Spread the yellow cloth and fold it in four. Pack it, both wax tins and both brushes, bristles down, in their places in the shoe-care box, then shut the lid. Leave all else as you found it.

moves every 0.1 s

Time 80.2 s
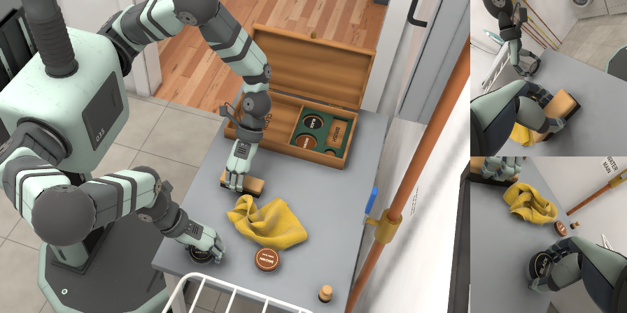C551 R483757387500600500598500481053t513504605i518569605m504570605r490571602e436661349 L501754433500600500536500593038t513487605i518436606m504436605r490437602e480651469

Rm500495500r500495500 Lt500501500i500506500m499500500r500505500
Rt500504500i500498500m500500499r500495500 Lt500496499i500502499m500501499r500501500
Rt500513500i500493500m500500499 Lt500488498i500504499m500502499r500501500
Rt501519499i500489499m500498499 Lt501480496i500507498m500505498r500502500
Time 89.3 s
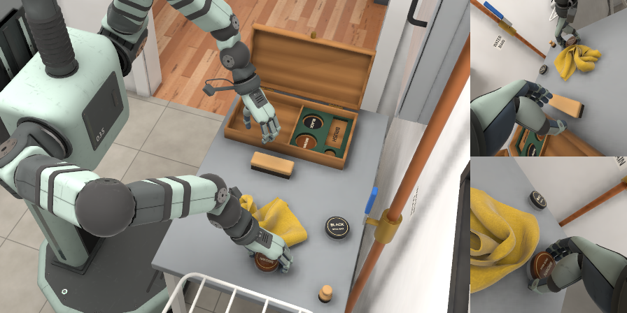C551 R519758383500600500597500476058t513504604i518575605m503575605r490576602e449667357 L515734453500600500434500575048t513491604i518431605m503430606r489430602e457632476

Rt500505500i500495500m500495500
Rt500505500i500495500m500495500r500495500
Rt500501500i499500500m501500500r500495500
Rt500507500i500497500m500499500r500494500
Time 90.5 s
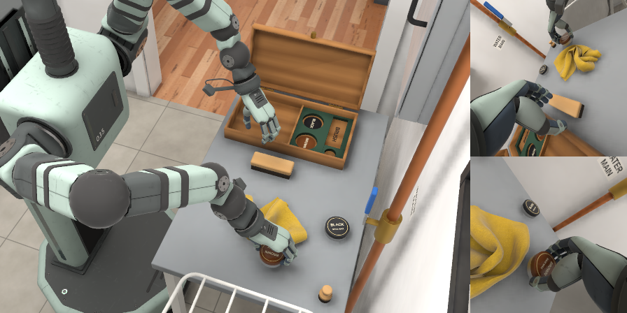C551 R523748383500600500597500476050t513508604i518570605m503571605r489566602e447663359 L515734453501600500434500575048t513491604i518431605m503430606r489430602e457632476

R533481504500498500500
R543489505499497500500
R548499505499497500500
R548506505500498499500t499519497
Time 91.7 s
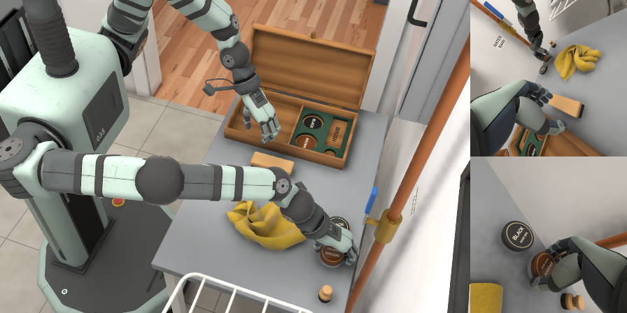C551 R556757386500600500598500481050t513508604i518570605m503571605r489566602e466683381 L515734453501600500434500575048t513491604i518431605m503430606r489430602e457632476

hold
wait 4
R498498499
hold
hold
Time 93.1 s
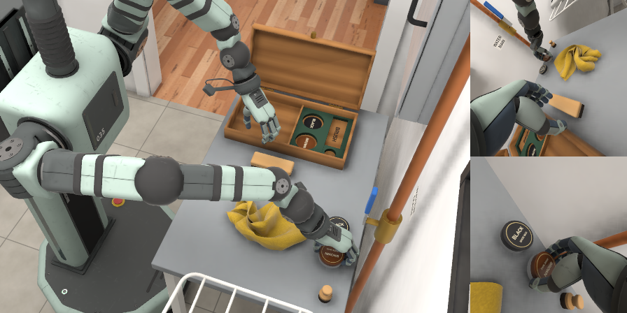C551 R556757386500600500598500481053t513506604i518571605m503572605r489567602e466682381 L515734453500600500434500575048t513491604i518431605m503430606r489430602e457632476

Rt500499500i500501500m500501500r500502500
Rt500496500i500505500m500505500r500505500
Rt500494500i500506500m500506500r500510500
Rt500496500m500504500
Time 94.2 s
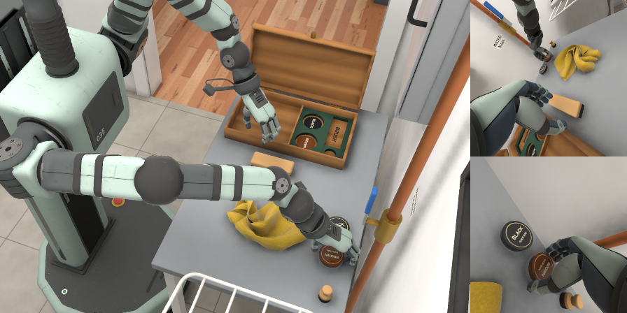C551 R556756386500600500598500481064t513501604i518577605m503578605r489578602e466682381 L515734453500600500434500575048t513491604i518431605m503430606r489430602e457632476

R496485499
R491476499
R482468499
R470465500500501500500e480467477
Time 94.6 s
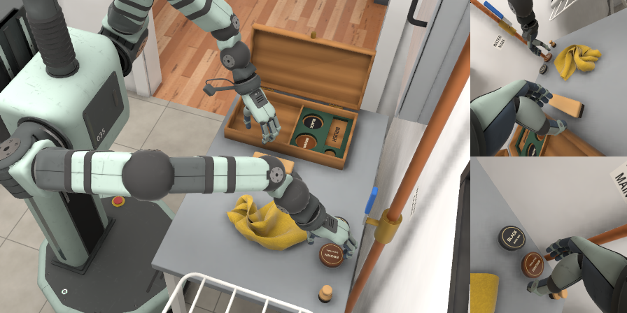C551 R551745386500600500598500481064t513501604i518577605m503578605r489578602e463674378 L515734453500600500434500575048t513491604i518431605m503430606r489430602e457632476

R459469501500504500500
R451478505501507500500
R445488510501510500500
R442497514500513501500
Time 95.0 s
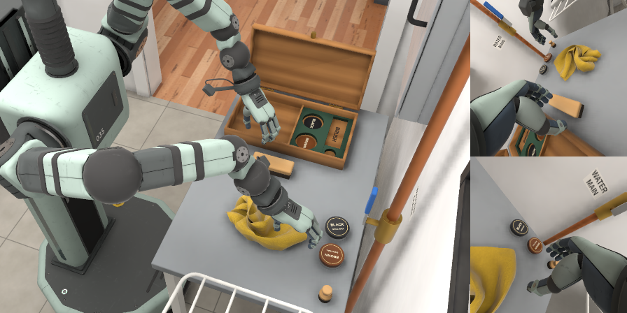C551 R530737388501600500595499470064t513501604i518577605m503578605r489578602e451660368 L515734453500600500434500575048t513491604i518431605m503430606r489430602e458632476

R440502516500514501500
R440504516500515501500
R441503516500515501500
R443503515500515501500
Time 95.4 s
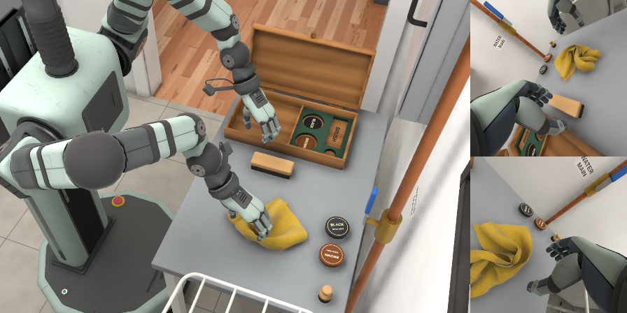C551 R505738394500600500587500450064t513501604i518577605m503578605r489578602e446652368 L515734453500600500434500575048t513491604i518431605m503430606r489430602e458632476

R452503513500512500500
R465502510500509500500e497488516
R478502506500506501500e497489515
R490501502
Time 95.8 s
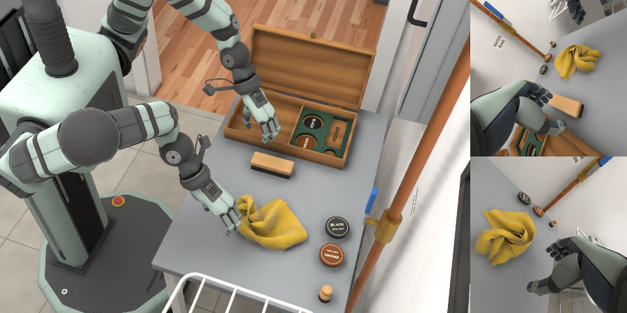C551 R492739398501600500580499440064t513501604i518577605m503578605r489578602e444647375 L515734453500600500434500575048t513491604i518431605m503430606r489430602e458632476

R497500501
hold
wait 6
R499500501
hold
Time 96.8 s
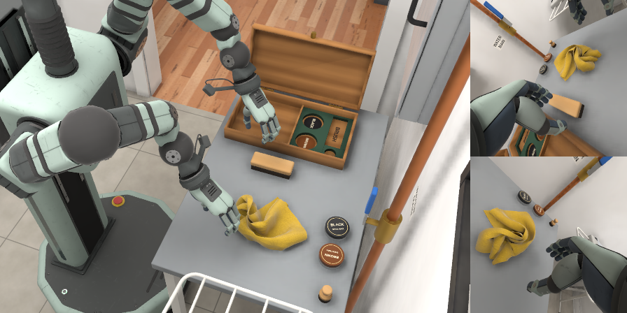C551 R492739398500600500580500440064t513501604i518577605m503578605r489578602e444646376 L515734453500600500434500575048t513491604i518431605m503430606r489430602e458632476

hold
hold
R504504509t500505500i500496500m500497500r500497500 Lt500496500i500503500m500504500r500503500
R510509519t500509500i500492500m500493500r500493500 L499498501t500494500i500505500m500505500r500505500
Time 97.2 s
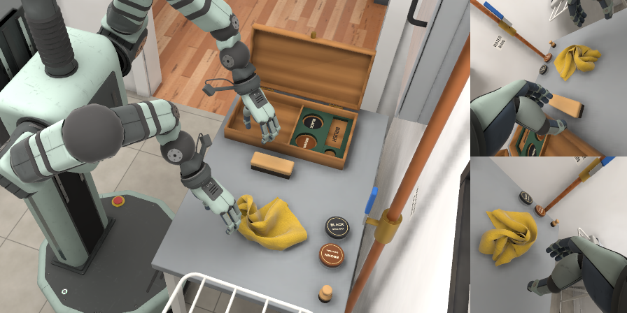C551 R493741400500600500580500440060t513503604i518575605m503576605r489576602e445647377 L514734453501600500434500575045t513490604i518432605m503432606r489431602e458632476

R515514527t500511500i500489500m500490500r500490500 Li500505500m500505500r500505500
R516517529t500512500i500489500m500489500r500489500 Li500502500m500502500r500504500
R510517520t500512500i500489500m500489500r500489500 Lt501485498i500508499m500505499
R504515508i500495500m500495500r500495500 L499499500t500498500i500501500m500502500
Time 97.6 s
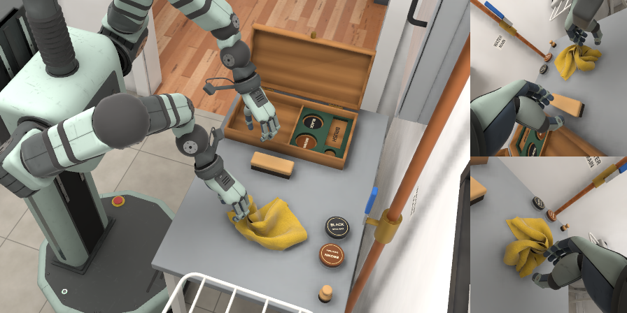C551 R499748410499600500580500440033t513517604i518561605m503563605r489563602e453652388 L515734454500600500434500575029t513480604i518439605m503437605r489436602e457632476

R500513501t500502500i500496500m500495500r500495500 Lt500492499i500506499m500504499
R499512500i499500500m500499500 Lt499506501i500498500m500499500
R499512500t501507499i500494499m500496499 Li500498500
R499513500t500500501i500499500m500498500
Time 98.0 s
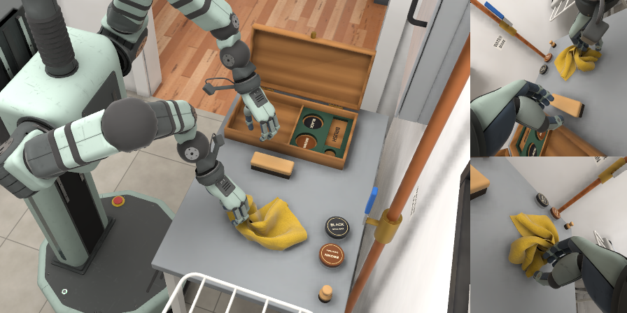C551 R499753410500600500580500440025t513521604i518558605m503560605r489559602e456655390 L515734454500600500434500575033t512483604i518438605m503437605r489436602e457632476

R499515500t500502500i500499500
R499516499t501513497i500493499m501495499
R499515499t499500500i500501500m501500500
R499512500m500501500
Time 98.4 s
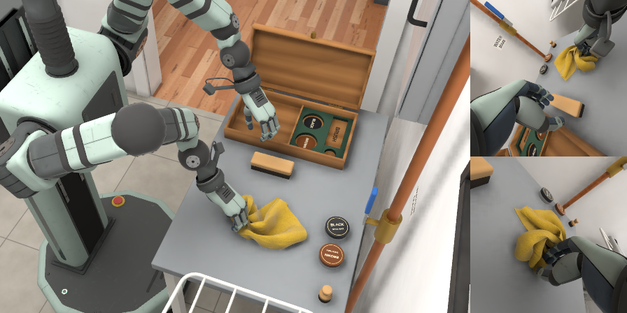C551 R499760410500600500580500440018t513525604i518555604m504557605r489559602e459660391 L515734453500600500434500575035t512484605i518437605m503437605r489436602e457632476

R499507500
hold
Rt500497500i500505502m500502501
Ri500506502
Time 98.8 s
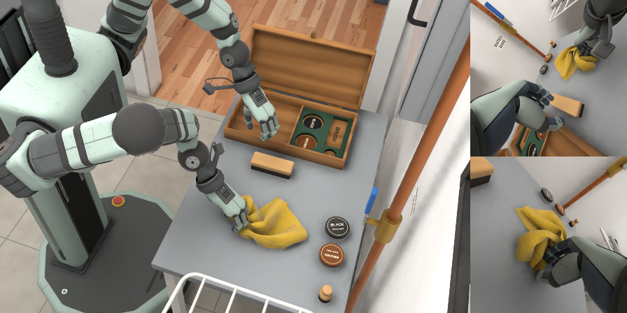C551 R499760410501600500580499440023t512521604i517555604m503558605r489559602e460661391 L515734454501600500434501575035t512484605i518437605m503437605r489436602e458632476

Ri500507502
Rt501498500i501508502
Ri501509502m500502501 L500499499
hold
Rt500499501i501510502m500502502
hold
Ri501510502
Ri500510502m500503501
Rt500505500i500499501m500496500r500496500
Rt500507500i500495500m500494500r500495500
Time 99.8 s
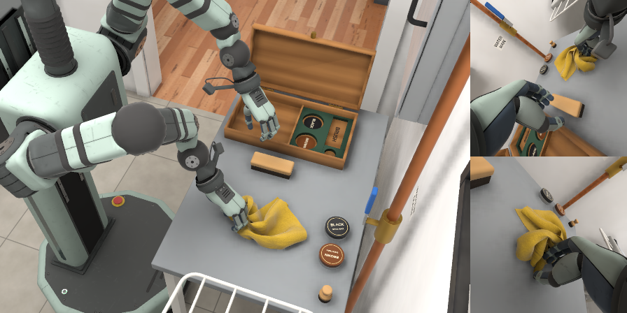C551 R499759410501600500580499440025t513520605i517557606m503558606r489559602e460660391 L515733453501600500434501575035t512484605i518437605m503437605r489436602e458632476

Ri500494500r500495500
Rt500506499i500494499m500494499r500495500
Rt500506500i500494500m500494500r500495500
Rt500505500i500499500m500494500r500495500
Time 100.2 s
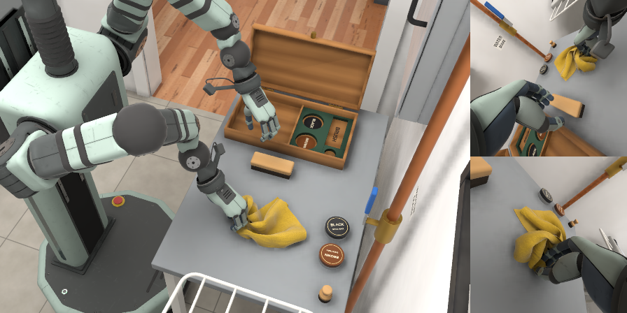C551 R500760409501600499580499440010t513528605i518550605m503551605r489552602e460660391 L515734453500600500434500575035t512484605i518437605m503437605r489436602e457632476

Rt500505500i500501500m500495500r500495500
Rt500506500m500494500r500495500
Rt500506499m500494499r500494500
Rt500506500m500494500r500494500
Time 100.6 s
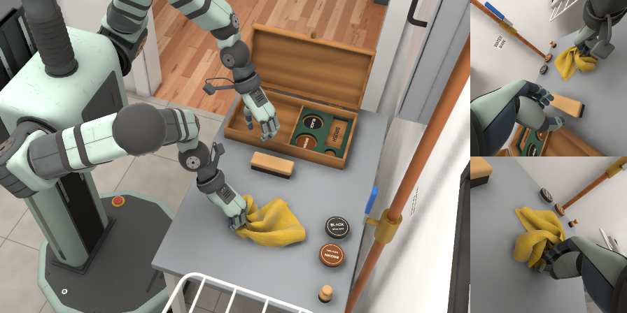C551 R500760410501600499580499440003t513533605i517550605m503546606r489546602e460660391 L515734453501600500434500575035t512484605i518437605m503437605r489436602e457632476

Rt499507499m500500499r500494500
Rt499508499r500494500
Rt500507498i500499500m500496499r501500500
Rt500511496i500495499m501493498
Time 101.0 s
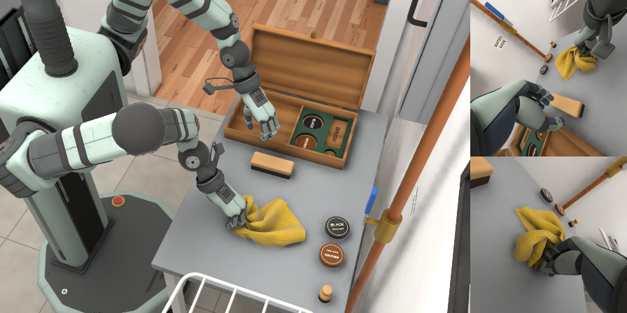C551 R499760410501600500580499440001t513535606i517551605m503547606r489539603e460660391 L515733453501600500434501575035t512484605i518437605m503437605r489436602e457632476

Rt501514495i500493499m501492498r500501500
Rm501492498
R497502501i500494498
R497498501
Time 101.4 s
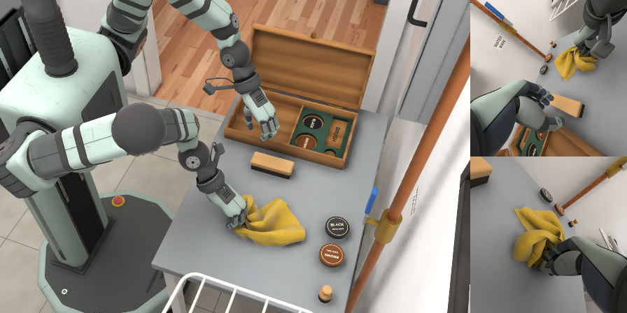C551 R499759410501600500580499440000t514535606i518549605m503545607r489541603e459660391 L515734453501600500434500575035t512484605i518437605m503437605r489436602e457632476

R498489499
R499475495e489485488
R500461490e482477481
R500453486e475473478
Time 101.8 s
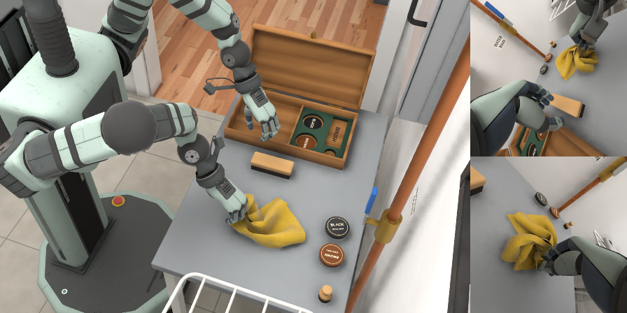C551 R500750408500600500580500440000t514535606i518549605m504545607r489540603e455654387 L515733453500600500434500575035t512484605i518437605m503437605r489436602e457632476

R501449483e471473478 L499500498499499501500
R501448482 L499499497498498502500
R502447482 L499498493494497504500
R502447482 L499496487489494507500
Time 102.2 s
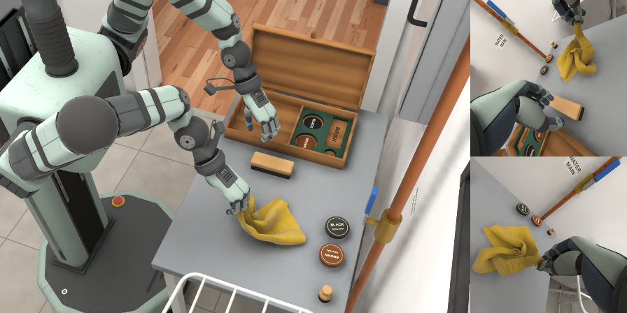C551 R501728400500600500580500440000t514535606i518549605m504545607r489540603e441643378 L515733452497600496432501573035t512484605i518437605m503437605r489436602e458632477

R502447482 L499496482484491511500
R502447481 L498495478480489513500
R502448481e476489491 L498495476478488514500
R501448482e479491494 L498495475477488514500
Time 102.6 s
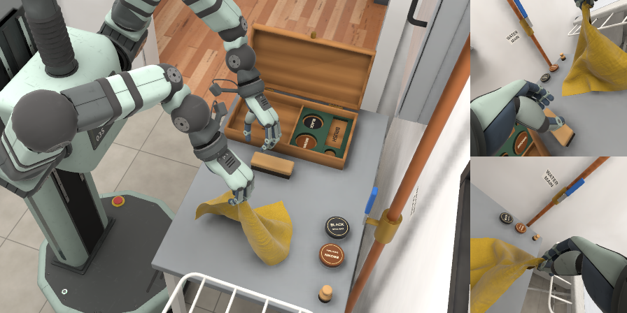C551 R502706392500600500580500440000t514535606i518549605m504545607r489540603e429636374 L514731442482593468421506561035t512484605i518437605m503437605r489436602e466633484

R501449482 L498495475477488514500
R501451482 L497495475478488514500
R501458485500500500500e486490510 L497496475478488514500
R500470490e489491512 L496496476479489514500
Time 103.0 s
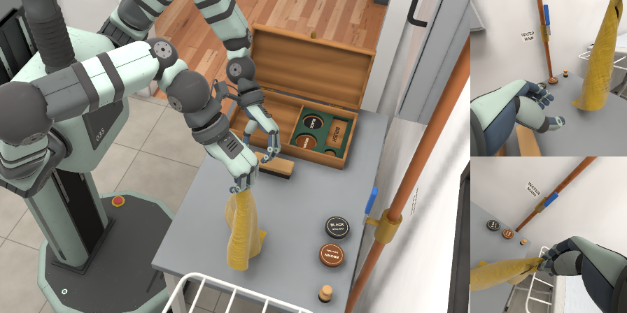C551 R503686385500600500580500440000t514535606i518549605m504545607r489540603e421632375 L513728430473572436410505544035t512484605i518437605m503437605r489436602e476639491

R500482495 L497497480482491512500
L498498486488493508500
L498498491493496504500
R499500500
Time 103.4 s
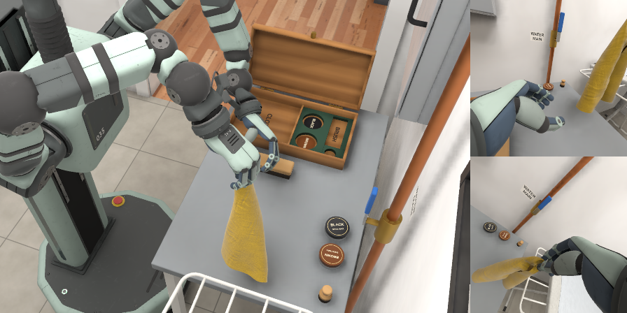C551 R503682383500600500580500440000t514535606i518549605m504545607r489540603e420631377 L512727423472555421406500534035t512484605i518437605m503437605r489436602e482643493

hold
L499500501500500500500
L499500501
hold
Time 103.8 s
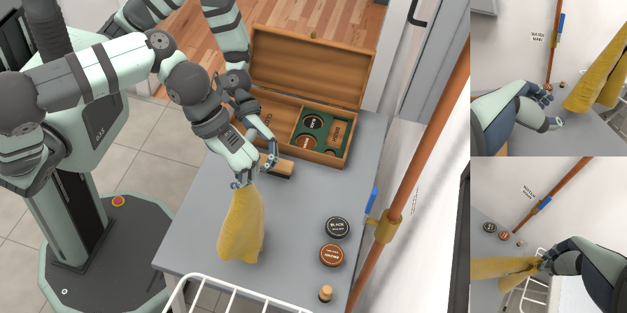C551 R503682383500600500580500440000t514535606i518549605m504545607r489540603e420631377 L512727423472554421406500533035t512484605i518437605m503437605r489436602e482644493

hold
hold
hold
hold
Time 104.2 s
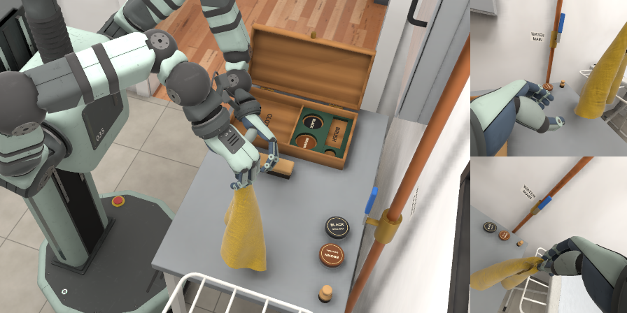C551 R503682383500600500580500440000t514535606i518549605m504545607r489540603e420631377 L512727423472554421406500533035t512484605i518437605m503437605r489436602e482643493

hold
hold
hold
hold
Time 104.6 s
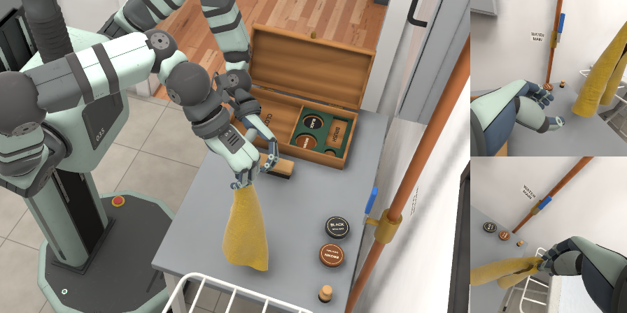C551 R503682383500600500580500440000t514535606i518549605m504545607r489540603e420631377 L512727423472554421406500533035t512484605i518437605m503437605r489436602e482643493

hold
hold
hold
hold
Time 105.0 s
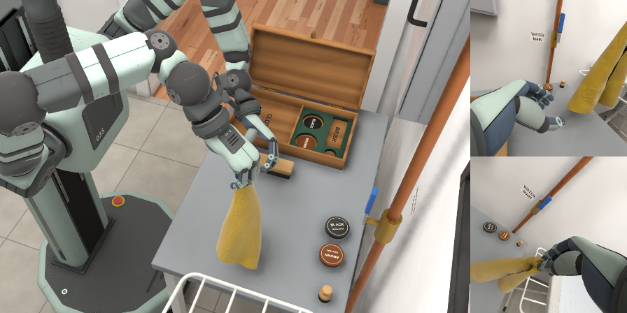C551 R503682383500600500580500440000t514535606i518549605m504545607r489540603e420631377 L512727423472554421406500533035t512484605i518437605m503437605r489436602e482643493

hold
hold
hold
hold
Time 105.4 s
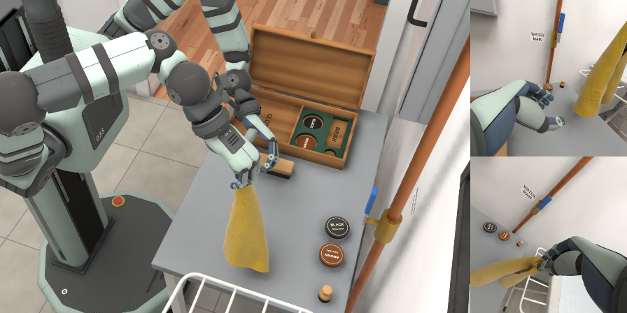C551 R503682383500600500580500440000t514535606i518549605m504545607r489540603e420631377 L512727423472554421406500533035t512484605i518437605m503437605r489436602e482643493

hold
hold
hold
hold
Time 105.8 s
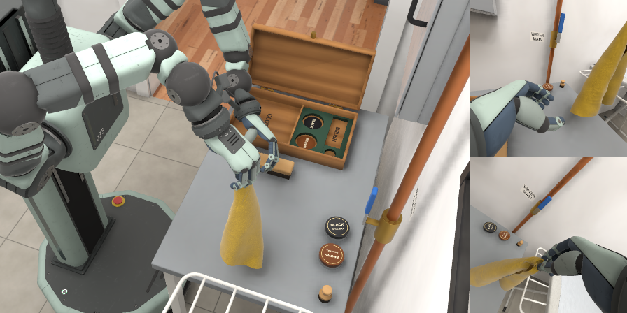C551 R503682383500600500580500440000t514535606i518549605m504545607r489540603e420631377 L512727423472554421406500533035t512484605i518437605m503437605r489436602e482643493

hold
hold
hold
hold
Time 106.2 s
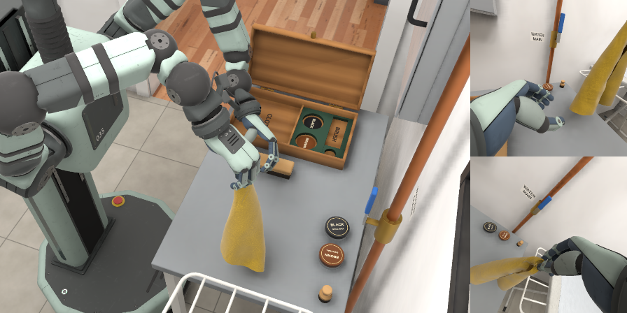C551 R503682383500600500580500440000t514535606i518549605m504545607r489540603e420631377 L512727423472554421406500533035t512484605i518437605m503437605r489436602e482643493

hold
hold
hold
hold
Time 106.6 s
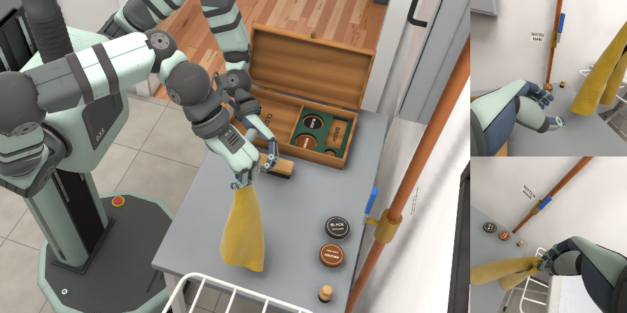C551 R503682383500600500580500440000t514535606i518549605m504545607r489540603e420631377 L512727423472554421406500533035t512484605i518437605m503437605r489436602e482643493

hold
hold
hold
hold
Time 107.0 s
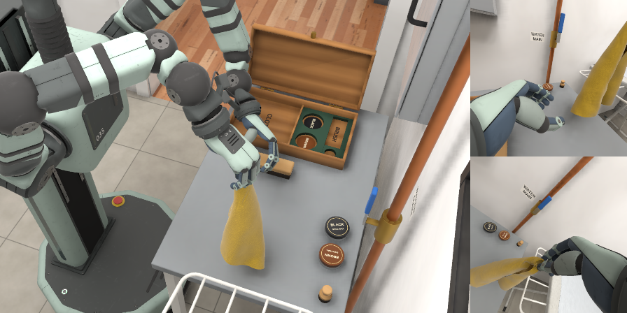C551 R503682383500600500580500440000t514535606i518549605m504545607r489540603e420631377 L512727423472554421406500533035t512484605i518437605m503437605r489436602e482643493

hold
hold
hold
hold
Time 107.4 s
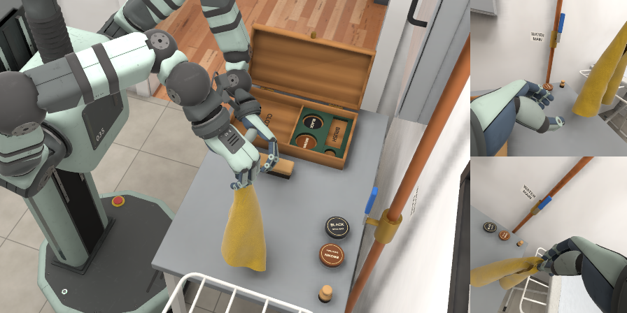C551 R503682383500600500580500440000t514535606i518549605m504545607r489540603e420631377 L512727423472554421406500533035t512484605i518437605m503437605r489436602e482643493

hold
hold
hold
hold
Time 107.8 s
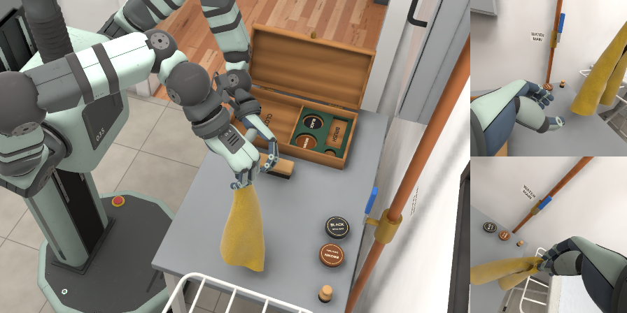C551 R503682383500600500580500440000t514535606i518549605m504545607r489540603e420631377 L512727423472554421406500533035t512484605i518437605m503437605r489436602e482643493

hold
hold
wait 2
Le505504514
L499500500e509507530
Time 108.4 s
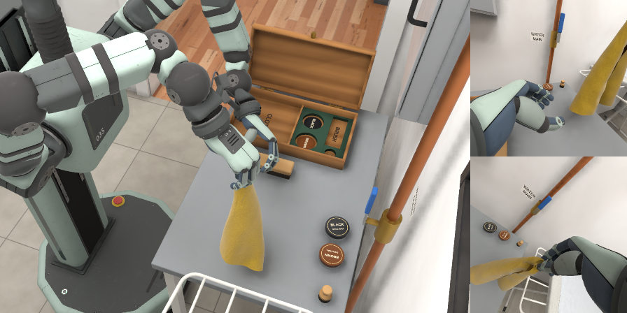C551 R503682383500600500580500440000t514535606i518549605m504545607r489540603e420631377 L512727423472554421406500534035t512484605i518437605m503437605r489436602e482644495

L499500500e511511537
Le510514537
L498499500e510517536
Le510520534
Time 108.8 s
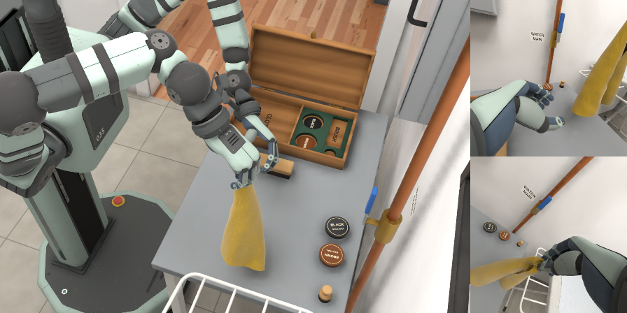C551 R503682383500600500580500440000t514535606i518549605m504545607r489540603e420631377 L512727423472554421406500533035t512484605i518437605m503437605r489436602e487649511

Le509522531
L499500500500501500500e508524529
Le508525526
L498499499500499500500t500502500i500497500m500498500r500498500e506521520
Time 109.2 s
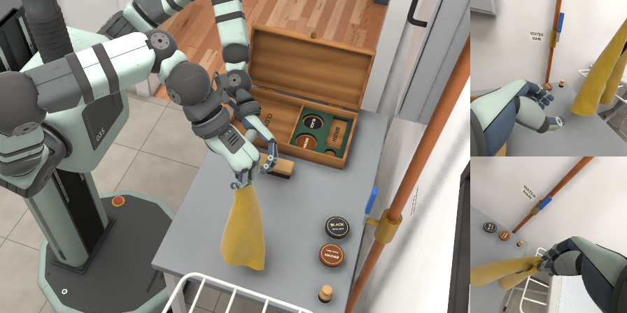C551 R503682383500600500580500440000t514535606i518549605m504545607r489540603e420631377 L512727423472554421406500534035t512484605i518437605m503437605r489436602e490659523

L495498496500495500500t500506500i500494500m500494500r500494500e504510505
L492498491500491500500t500509500i500491500m500491500r500491500
L490497486501486500500t500509500i500492500m500492500r500492500
L488496484501482500500
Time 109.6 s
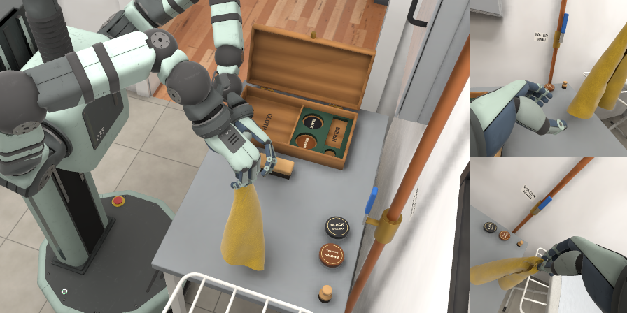C551 R503682384500600500580500440000t514535606i518549605m504545607r489540603e420631377 L510726420482554418402500521051t512492605i518429605m503429605r489428602e491658520

L488495484500481500500
L488496484500482499500e484470435
L490497484500483499500e479476429
L491497484500484499500e475484427
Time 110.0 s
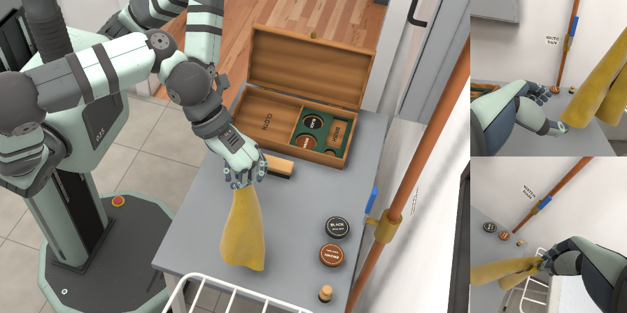C551 R503682383500600500580500440000t514535606i518549605m504545607r489540603e420631377 L506725413503554416400500497056t512495605i518427605m503427605r489426602e485646494

L494499483500487499500e479494438
L498505482499492500500e488504455
L502511482
L503512483
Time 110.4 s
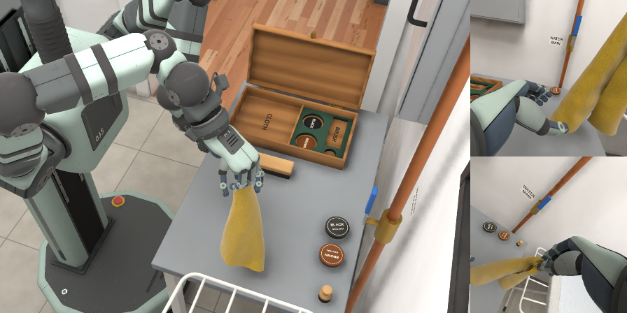C551 R503682383500600500580500440000t514535606i518549605m504545607r489540603e420631377 L505727405513554417401500485056t512495605i518427605m503427605r489426602e479646474

L503510485
L501507489
L500504494
hold
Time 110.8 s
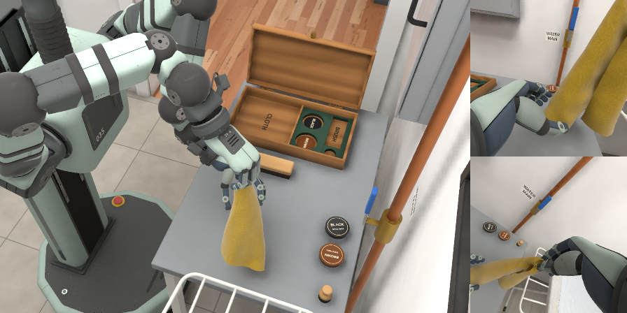C551 R503682383500600500580500440000t514535606i518549605m504545607r489540603e420631377 L506730399513554417401500485056t512495605i518427605m503427605r489426602e479650469

L499500501
hold
hold
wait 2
L499499502
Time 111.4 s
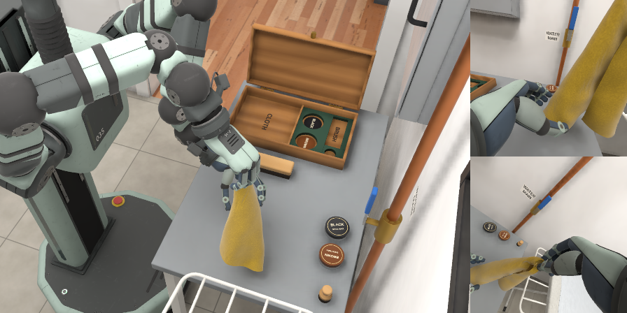C551 R503682383500600500580500440000t514535606i518549605m504545607r489540603e420631377 L506731399513554417401500485056t512495605i518427605m503427605r489426602e479650469

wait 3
Lt500498500i500503500m500503500r500502500
Lt500495500i500506500m500505500r500505500
Lm500505500
Lt500496500i500505500m500505500r500505500
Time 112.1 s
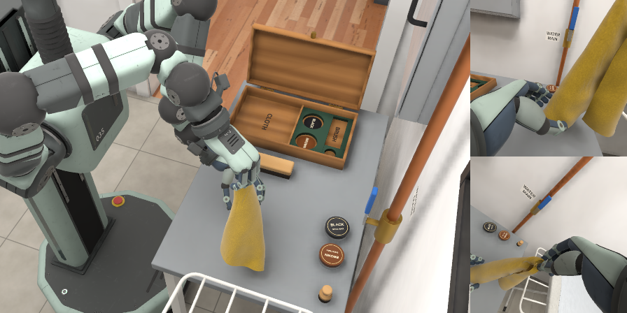C551 R503682383500600500580500440000t514535606i518549605m504545607r489540603e420631377 L506730400513554417401500485048t512492605i518432605m503431605r489430602e479650469

Lt500496500i500505500m500505500r500505500
Lt500496500i500505500m500505500r500505500
Lt500496500i500505500m500505500r500505500
Lt500496500i500505500m500505500r500506500
